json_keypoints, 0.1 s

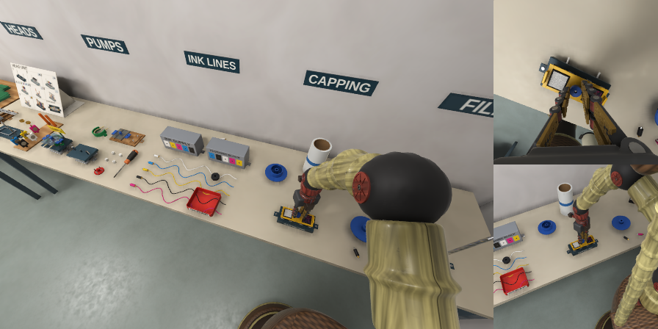R 503 235 74, -1 -1 -100, 64 -77 0, 24. Base. Camera 42 235 934, 53 32 -78, 52 -86 0
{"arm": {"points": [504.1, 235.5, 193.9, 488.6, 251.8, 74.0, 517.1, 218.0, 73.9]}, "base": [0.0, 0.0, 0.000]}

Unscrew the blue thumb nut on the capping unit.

{"arm": {"points": [504.5, 234.7, 194.1, 490.6, 249.7, 74.1, 516.9, 218.9, 74.0]}, "base": [0.1, 0.0, 0.000]}
